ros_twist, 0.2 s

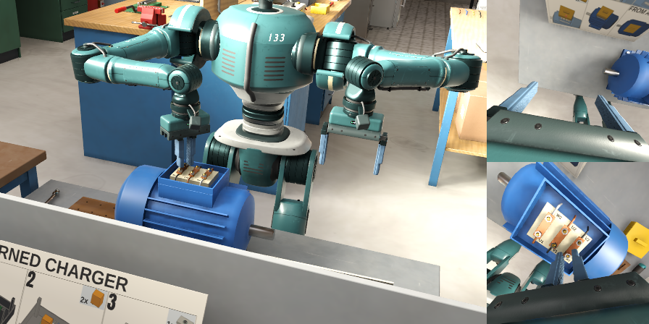R 390 -77 257, 0 0 -100, 79 -62 0, 16. L 378 316 325, 0 -1 -100, 0 -100 1, 110. Base. Camera 1507 409 850, -86 -26 -44, -31 95 5

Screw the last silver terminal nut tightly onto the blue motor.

right_twist: {linear: {x: 0.000, y: 0.000, z: 0.000}, angular: {x: 0.00, y: 0.00, z: -0.02}}
right_gripper: {position: 0.000}
left_twist: {linear: {x: 0.000, y: 0.000, z: 0.000}, angular: {x: 0.00, y: 0.00, z: 0.00}}
left_gripper: {position: 0.110}
cmd_vel: {linear: {x: 0.000, y: 0.000}, angular: {z: 0.00}}
